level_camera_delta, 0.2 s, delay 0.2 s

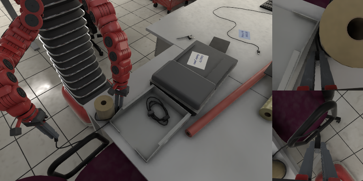R -336 666 255, 32 93 -20, -94 33 2, 14. L -74 708 420, -9 94 -31, -94 2 33, 9. Camera 730, 2 80 60, 100 -2 0

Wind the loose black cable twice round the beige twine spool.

R500500500500500500486 L503501504500500500491
